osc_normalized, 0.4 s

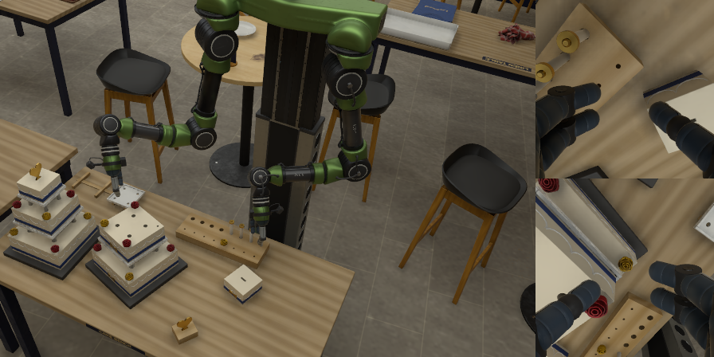R 418 -434 1018, -3 1 -100, -79 -61 2, 38, tips 0 -28 145, 12 27 147, -12 27 147. L 274 62 884, 3 -2 -100, 77 64 0, 38, tips 0 28 146, 12 -27 146, -12 -27 147. Base. Camera 1471 528 2293, -70 -26 -66, -41 91 7

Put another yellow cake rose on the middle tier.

[-0.538, -0.133, 0.057, -0.009, -0.033, -0.244, 0.40, 0.000, 0.000, 0.000, 0.000, 0.000, 0.000, 0.000, 0.000, 0.000, -0.007, -0.542, -0.237, -0.021, -0.025, -0.029, 0.40, 0.000, 0.000, 0.000, 0.000, 0.000, 0.000, 0.000, 0.000, 0.000, 0.000, 0.000, 0.000]
